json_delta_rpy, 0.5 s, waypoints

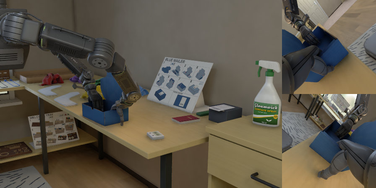R 522 -116 16, 0 12 -99, -8 99 12, 69, tips 13 -3 104, 18 79 105, 3 78 105, -10 78 102, -25 81 89. L 503 100 19, 0 0 -100, 0 100 0, 4, tips 13 -31 104, 16 -47 105, 4 -47 104, -10 -45 99, -23 -73 92. Base. Camera -226 -1433 478, 55 81 -21, 83 -56 0

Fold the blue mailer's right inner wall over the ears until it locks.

{"right": {"position": {"x": 0.0, "y": 0.0, "z": 25.0}, "rotation": {"roll": 0.3, "pitch": 0.4, "yaw": -0.2}, "grip": 1.00, "thumb": {"thumb_x": -0.2, "thumb_y": -8.7, "thumb_z": -0.7}, "index": {"index_x": 0.0, "index_y": 10.5, "index_z": -1.1}, "middle": {"middle_x": 0.2, "middle_y": 10.4, "middle_z": -0.1}, "ring": {"ring_x": 0.0, "ring_y": 12.3, "ring_z": 0.0}, "little": {"little_x": 1.6, "little_y": 14.0, "little_z": -8.9}}, "left": {"rotation": {"roll": 0.1, "pitch": 0.0, "yaw": 0.1}, "grip": 0.00, "thumb": {"thumb_x": 2.5, "thumb_y": -24.5, "thumb_z": -11.9}, "index": {"index_x": 0.8, "index_y": 17.0, "index_z": -8.9}, "middle": {"middle_x": 0.3, "middle_y": 4.0, "middle_z": -2.0}, "ring": {"ring_x": 0.5, "ring_y": 5.7, "ring_z": -2.9}, "little": {"little_x": 0.2, "little_y": -0.1, "little_z": 0.2}}, "base": {"forward": -0.2, "left": 0.0, "turn_left": 0.0}}
